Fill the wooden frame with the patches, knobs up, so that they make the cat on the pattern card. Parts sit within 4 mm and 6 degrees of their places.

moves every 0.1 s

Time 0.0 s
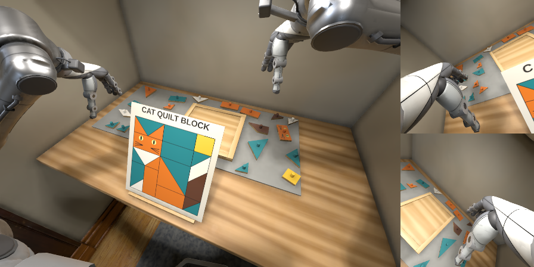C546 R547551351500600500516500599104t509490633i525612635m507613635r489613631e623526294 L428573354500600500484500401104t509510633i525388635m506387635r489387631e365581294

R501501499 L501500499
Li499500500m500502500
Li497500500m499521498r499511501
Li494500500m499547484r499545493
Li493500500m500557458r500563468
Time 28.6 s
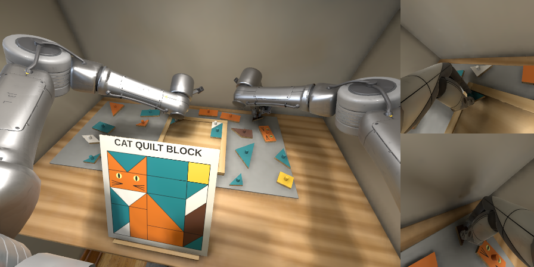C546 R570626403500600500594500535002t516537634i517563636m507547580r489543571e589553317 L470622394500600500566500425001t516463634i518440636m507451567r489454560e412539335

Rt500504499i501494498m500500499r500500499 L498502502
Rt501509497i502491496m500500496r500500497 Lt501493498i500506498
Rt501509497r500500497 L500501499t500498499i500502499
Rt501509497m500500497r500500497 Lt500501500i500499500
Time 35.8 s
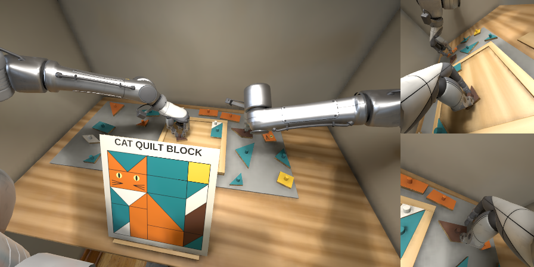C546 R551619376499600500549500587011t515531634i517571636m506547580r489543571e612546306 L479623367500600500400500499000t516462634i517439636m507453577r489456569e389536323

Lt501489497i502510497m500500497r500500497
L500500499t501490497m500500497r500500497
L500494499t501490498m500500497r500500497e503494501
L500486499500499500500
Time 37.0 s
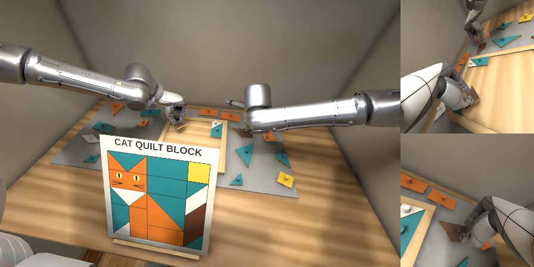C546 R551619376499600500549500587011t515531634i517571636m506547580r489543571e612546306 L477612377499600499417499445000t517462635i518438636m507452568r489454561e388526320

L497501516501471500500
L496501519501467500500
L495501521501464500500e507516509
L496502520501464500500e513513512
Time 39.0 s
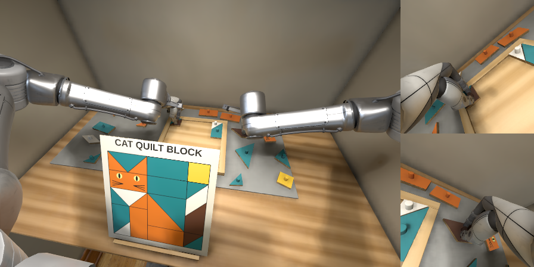C546 R550626378500600500549500587002t516536634i518562636m506547580r489543571e610551308 L473623390500600500474499404000t517462635i518438636m507452568r489454561e391543326

Rt501508497i501492496m501500496r500500497 L500501499t500498499i500503499r500499500
R500499499t501508497i501493497r500500497 L500501499t500501500i500500499r500501500
R500493499t501509498i501492498m500500497r500500497 L500502499i500499500r500501500
R498486499500499500500t500509498m500500497r500500497 Li500499500
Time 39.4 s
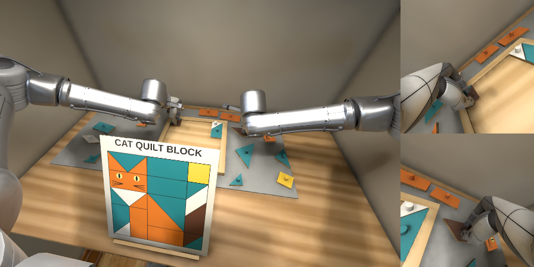C546 R550624378499600500549500587001t516537634i517561636m507547576r489543567e610550308 L473623390500600500474500404003t516464635i518438636m507452568r489455561e391543325

R489478498500494500500t501508498m500500497r500500497e496482502 Lt500501500i500498500
R476473498500487500500t501508498m500500497r500501497 L500500499t500503500i500496500
R457476499500476500500t501508498m500500497r500501497 L500494499t499506499i499492499m500501503r500501503
R441484498500467500500 L499487498m500503505r500501506
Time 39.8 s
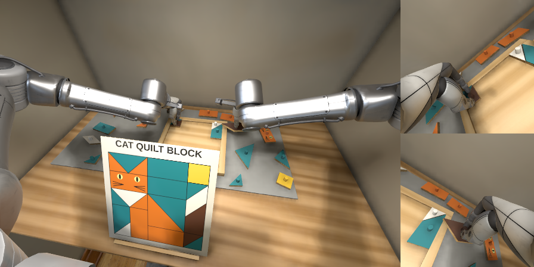C546 R535615378500600500523500597001t516537634i517561636m507548572r489544563e607544309 L473622390500600500474500404009t516468634i517432635m507452570r489455562e391543325

R433491498500462500500t501508498m500500497r500501497e477495512 L492483495500497500500t500502500i499496500m500501507r500502507
R432497498500461500500e473496513 L481485491500494500500i499499500r500501506
R431499498501460501500t501508498m500500497r500501498e468498514 L462490487500491500500m500500503r500500504e476488480
R431499498501461502500e465497514 L446496485500489500500i500501500m500500502r500500503e468489472
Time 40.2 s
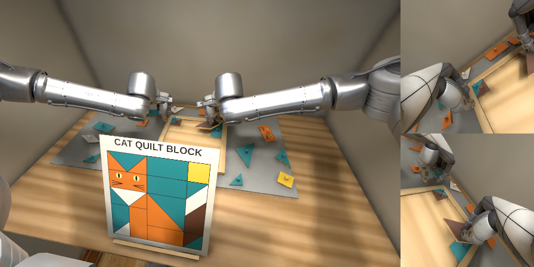C546 R506612377501600499465501594001t516537634i517561636m507548569r489545560e595541315 L461615386500600500484500401011t515469635i516429635m507454576r489456570e384537320

R430500497500461502500 L437500484500489500500i500501500m500500502e464492466
R432499498500462501500 L436501484500488500500m500500502e466493464
R439499499501465501500 L436501484499488500500m500500502e468492462
R448501498501470502500 L435500484499488501500m500500502e471492461
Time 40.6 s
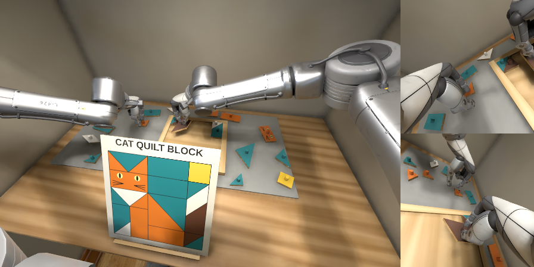C546 R478613377501600499422501562001t516537634i517561636m507548568r489546560e576538320 L433616380501600500502500400010t515469635i516430635m507454578r489457571e369535303

R464504498501479502500 L435500483500488501500e476490461
R480506499501488502500 L437500483500488501500m499499502
R492505499500494501500 L437500484500487501500
L437500484500488501500
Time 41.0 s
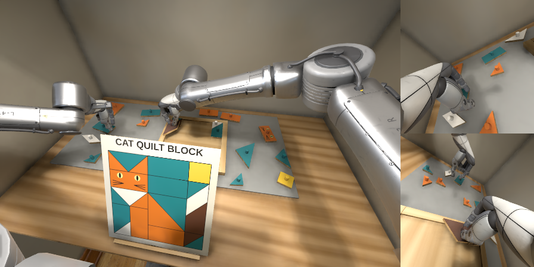C546 R470614377500600500412500548001t516537634i517561636m507548568r489546560e566539322 L404615373500600500520500402011t515469635i516430635m506453580r489457571e359531285

L437500484500488500500
L442501485500489500500
L456508488499491501500
L472514492499494501500
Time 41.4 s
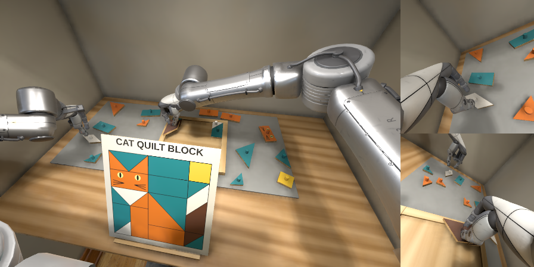C546 R470614377500600500412500548001t516537634i517561636m507548568r489546560e566540322 L382618368500600500534500406011t515469635i516430635m506453580r489457571e355528273

R501501499 L487511497
hold
hold
hold
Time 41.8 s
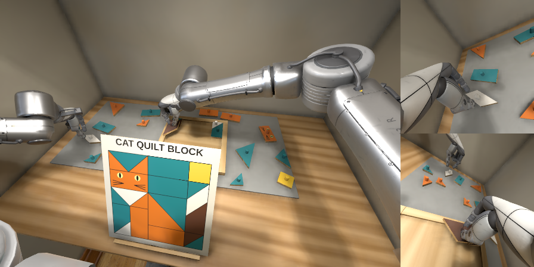C546 R470614377500600500413500548001t516537634i517561636m507548568r489546560e566540322 L380620368500600499535500406011t515469635i516430635m506453580r489457571e354528272

hold
R502506499500500501500 L505507501
R502512500 L508514503t501497500i500502500
R502515500501500501500 L507515502t501494500i500505500
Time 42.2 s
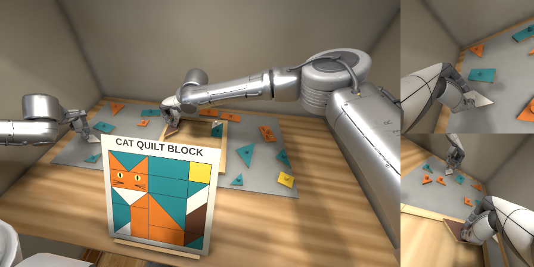C546 R470618377499600500413499548001t516537634i517561636m507548568r489546560e566542322 L382623369500600499535500406009t516467635i517431635m506453580r489457571e355530274

R501514499 L503512500t501494500
R500510498 L501508498t501494500i500505500
R500506498 L501504498t501495500i501505500
R500504499 Lt501495500i501505500
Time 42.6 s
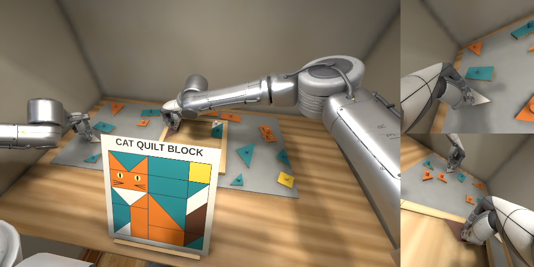C546 R470621377499600500412499548001t516537634i517561636m507548568r489546560e566545322 L382626369500600499535500407001t517461635i517435636m506453580r489457571e355531276

R499503501 L501501499t500497499i500504499
R499502501 Lt501493497i501508497m500500497r500500498
R499501500500500500500t500506498i501493498m500501500r500501500 Lt501491496i501509496r500500497
R500501499t500502499i500498499 Lt501490497i502510497m500500496r500500497
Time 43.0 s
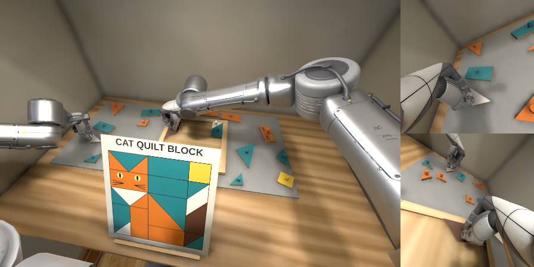C546 R469622378499600500412499548002t516537634i517561636m507548568r489546560e565546322 L382626369500600499535500406000t517460634i517437635m506453578r489457569e355531276

Rt500499500i500501500m500499500r500499500 L501499499t501490497m500500497r500500497
R501501499m500499500r500499500 L501493499t501490497m500500497r500500497
Ri500501500 L502485499501501500500t501490497i501509497m500500497r500500497
R501501498t500499500i500501500 L511477497500506500500
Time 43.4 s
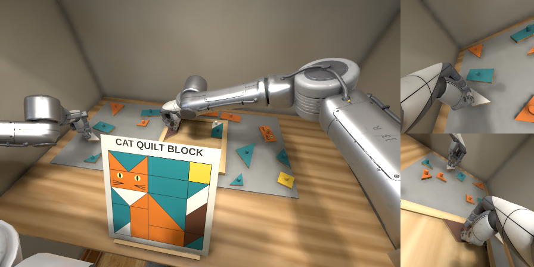C546 R469623378499600500412499548003t516535634i517562636m507548568r489545560e565546322 L383622369500600500534500406000t517460634i517437636m506452574r490457565e355530275

R501499498t500497500i500503500 L522472496500513500500t501490497m500500497r500499497
R501493498t499493500i499508500m500500502r500499503 L540476496500523500500
R502486499t499495500i499507500m500499505r500499506 L554484496500532500500t501490497m500500497r500499497
R512484499500504500500t500499500i499504500r500498507 L562491496500537500500e505497513
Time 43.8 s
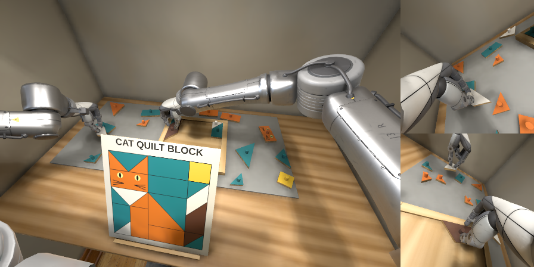C546 R470619378499600500413499549012t515530634i517570636m507547572r489544565e565544322 L401613367499600500496500400000t517460634i517437636m507452571r489455562e355528273

R524485500499510499500m499500507r500499506 L564497496500538499500t501490497m500500497r500499498e507498520
R541490506499517499500r500500505 L565500495500539499500e510501527
R554496511500522500500m500500505r500500503 L564501495499538499500t501490497m500499498r499498499e513501532
R560499513500525500500r500500502 L564501495499537499500e517497536
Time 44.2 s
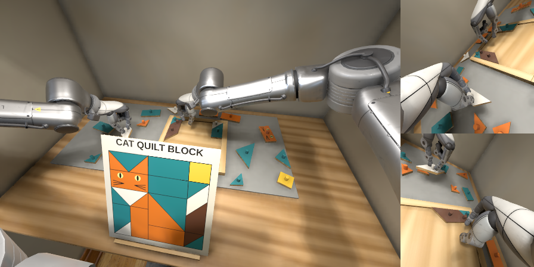C546 R489615382500600500429500571011t515531634i516570636m507546578r489543571e578540320 L429613366499600500442499418000t517460634i517437636m507451568r489454560e359528283

R562499515500526500500m500500502 L563501495500537499500e522494540
R562499515500526500500m500501502 L559500495500535500500e526491541
R561499514500526499500 L555500495500533500500
R561499514499526499500 L553501495500532500500
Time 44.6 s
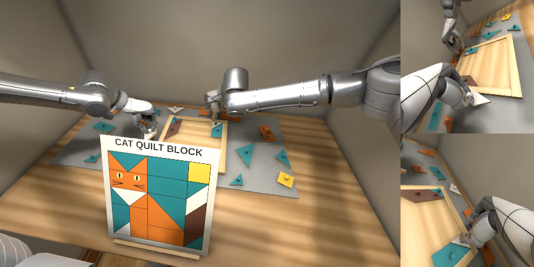C546 R516614389500600500463500593011t515531634i516570636m507547580r489543571e595541315 L453613364499600500409499458000t517460634i517437636m507451568r488453560e369525300

R561498514499526500500e523499490 L551501495500530499500
R560499514500526500500e520496490 L541503496499524499500
R556499513500524499500 L528506496499516500500
R543499509500518499500 L514506497500508500500
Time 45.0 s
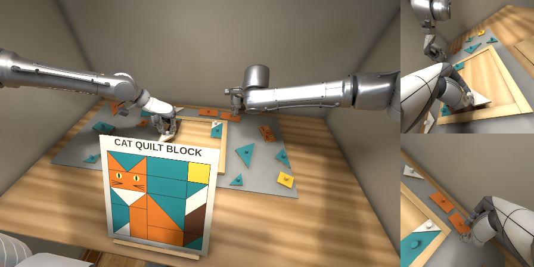C546 R540613395499600500498500600011t515531634i516570636m507547580r489543571e605540310 L468614362500600500401500488000t517460634i517437636m507451568r488453560e379527313

R527499505500512499500
R513500502500506499500
L500500499
hold
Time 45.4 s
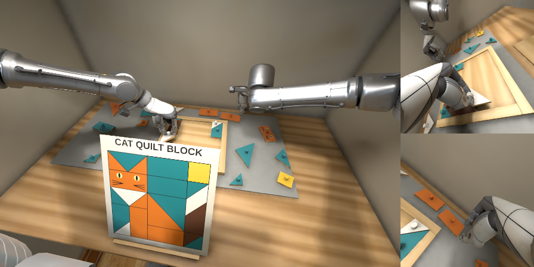C546 R545613396499600500506500600011t515531634i516570636m507547580r489543571e607540309 L468615362500600500401500489000t517460634i517437636m507451568r488453560e380528314

hold
R501500499 L500507500
L499513500
R500500499 L499515500
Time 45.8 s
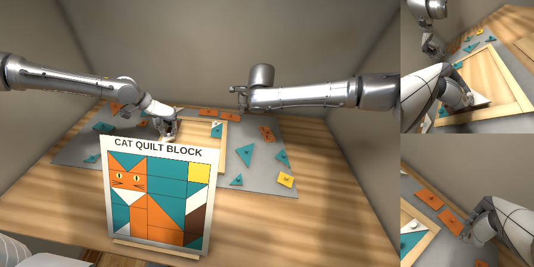C546 R545613396500600500506500600011t515531634i516570636m507547580r489543571e607540309 L468618363500600500401500488000t517460634i517437636m507451568r488453560e380529314

L500513499
L501510499e505502505
L500508499
L499504499
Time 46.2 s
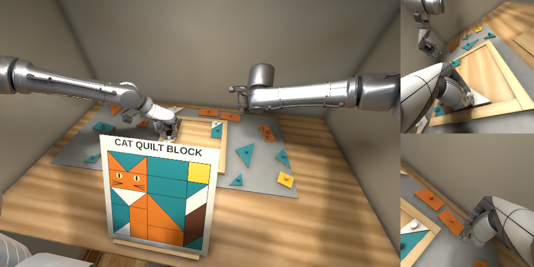C546 R545613396500600500506500600011t515531634i516570636m507547580r489543571e607540309 L468622363500600500401500488000t517460634i517437636m507451568r488453560e381531316

L498502499
L498501499
L499502499t501493498i501507498
Lt500498499i500502499
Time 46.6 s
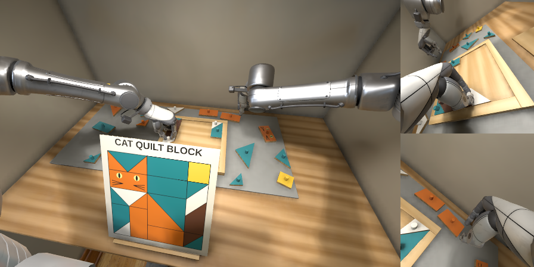C546 R545613396500600500506500600011t515531634i516570636m507547580r489543571e607540309 L467623363500600500401500488000t517460634i517437636m507451568r488453560e381531315

L500502499t500501500i500499500
hold
Lt500501500
L501501498t500501500i500499500
L501500498t499503500i499497500
L501494499t499506500i499494500m500501503r500501503
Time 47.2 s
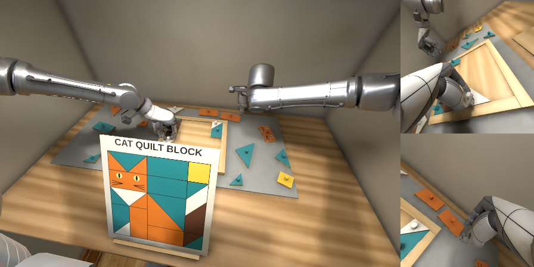C546 R545613396500600500506500600011t515531634i516570636m507547580r489543571e607540309 L467623363500600500401500488004t516463634i517434636m507451568r488453560e381531315

L500487500500499500500i499494500m500501504r501503507
L498483504500497500500i500498500m500501508r501503507
L493482512500494500500m500500505r500502507
L482487526500488500500t500501500m500499504
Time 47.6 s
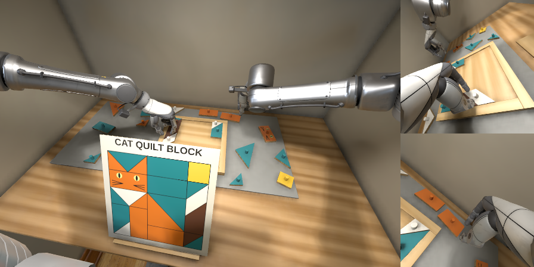C546 R545613396500600500506500600011t515531634i516570636m507547580r489543571e607540309 L465616366500600500401500484011t516468634i516429636m507453575r489457568e379529313

L472494536500483500500m500500502r500500503e499496498
L467497540500481501500m500500502
L468496540501482501500m500500502
L476497530501486500500m500500502
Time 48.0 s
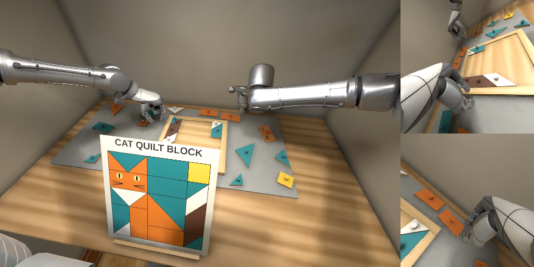C546 R545613396500600500506500600011t515531634i516570636m507547580r489543571e607540309 L452614383500600499409500458011t515468634i517430636m507452578r489457571e378528312

L485498518501491500500m500500502
L493499508
L498500502501499501500m500500501
hold
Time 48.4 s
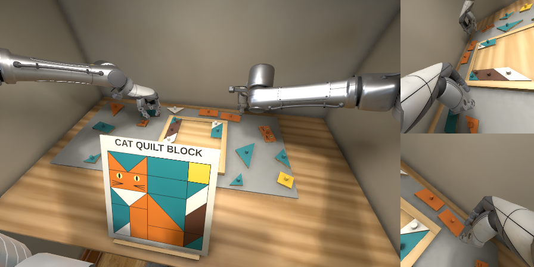C546 R545613396500600500506500600011t515531634i516570636m507547580r489543571e607540309 L448613388500600500413500451011t515468634i517430636m507453580r489457571e378528312

hold
hold
hold
R501485499
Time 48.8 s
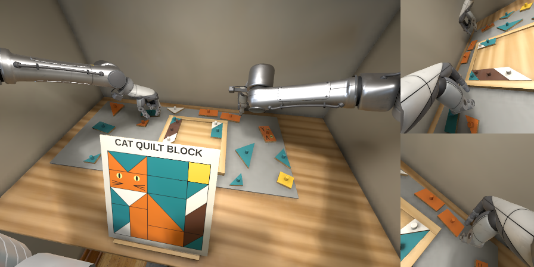C546 R545613396500600500506500600011t515531634i516570636m507547580r489543571e607540309 L448613388500600500413500451011t515468634i517430636m507453580r489457571e378528312

R501471499
R501465499
R501469498e497478498
R500481498e496486500 L501500499
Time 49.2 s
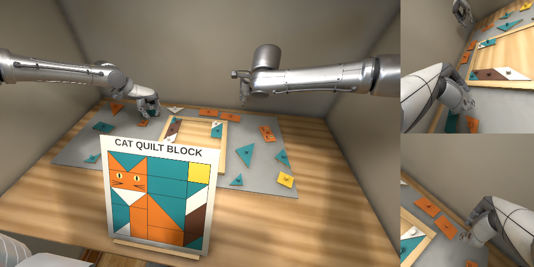C546 R545599396500600500506500600011t515531634i516570636m507547580r489543571e607532308 L448613388500600500413500451011t515468634i517430636m507453580r489457571e378528312

R500494499e497496501
hold
hold
R501492498
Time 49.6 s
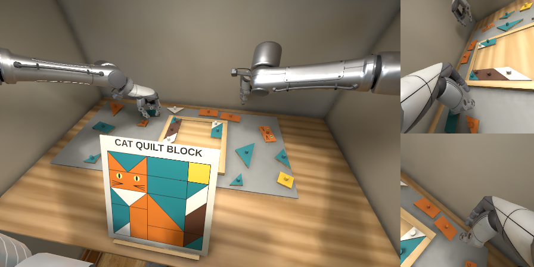C546 R545598396500600500506500600011t515531634i516570636m507547580r489543571e607531307 L448613388500600500413500451011t515468634i517430636m507453580r489457571e378528312

R501482498
R501470499
R501463499
R501469499e495482498
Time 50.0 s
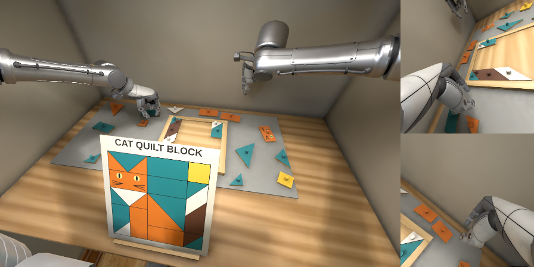C546 R545584396499600500506500600011t515531634i516570636m507547580r489543571e607525306 L448613388500600500413500451011t515468634i517430636m507453580r489457571e378528312

R501479499e495486499
R501490499
hold
hold
hold
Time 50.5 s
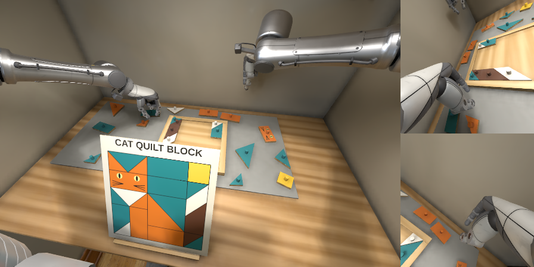C546 R545581396500600500506500600011t515531634i516570636m507547580r489543571e607521305 L448614388500600500413500451011t515468634i517430636m507453580r489457571e378528312

R501508498
R501518498
R501531499
R501538499
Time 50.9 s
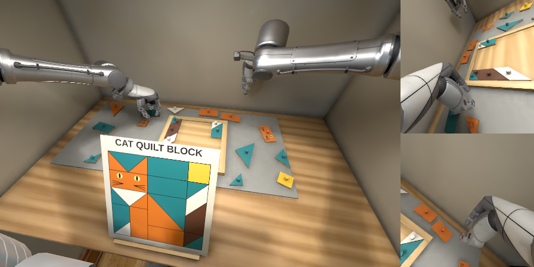C546 R545588396500600500506500600011t515531634i516570636m507547580r489543571e607526306 L448613388500600500413500451011t515468634i517430636m507453580r489457571e378528312

R500533499e498517505
R500522498
R501511498
hold
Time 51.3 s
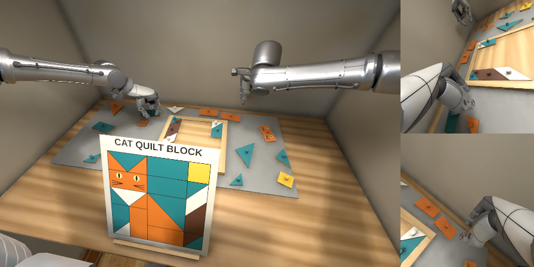C546 R545598396500600500506500600011t515531634i516570636m507547580r489543571e607531307 L448613388500600500413500451011t515468634i517430636m507453580r489457571e378528312

hold
hold
R501492499
R501483499
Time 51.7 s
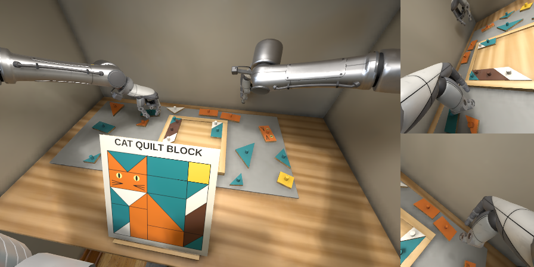C546 R545596396500600500506500600011t515531634i516570636m507547580r489543571e607530307 L448613388500600500413500451011t515468634i517430636m507453580r489457571e378528312

R501470498
R501463498
R501468498e496480497
R500479499
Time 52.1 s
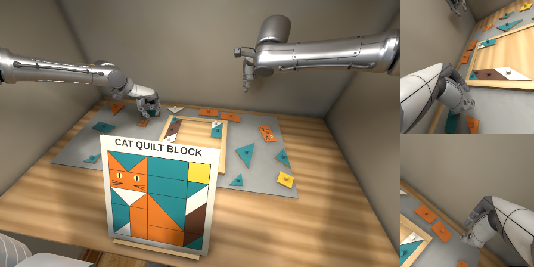C546 R545582396500600500506500600011t515531634i516570636m507547580r489543571e607523306 L448613388500600500413500451011t515468634i517430636m507453580r489457571e378528312

R501490499
R501498499
R501500499
hold
L501500500
